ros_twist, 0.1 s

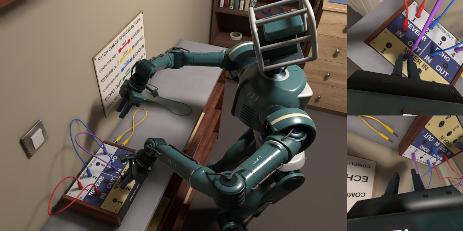R 596 -70 230, 54 14 -83, -26 97 0, 32. L 605 172 109, 59 0 -81, 0 -100 0, 13. Base. Camera 518 861 1078, -10 -72 -69, -99 15 -1

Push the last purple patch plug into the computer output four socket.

right_twist: {linear: {x: 0.000, y: 0.000, z: 0.000}, angular: {x: 0.00, y: 0.00, z: 0.00}}
right_gripper: {position: 0.032}
left_twist: {linear: {x: 0.000, y: 0.000, z: -0.053}, angular: {x: 0.00, y: 0.00, z: 0.00}}
left_gripper: {position: 0.000}
cmd_vel: {linear: {x: 0.000, y: 0.000}, angular: {z: 0.00}}
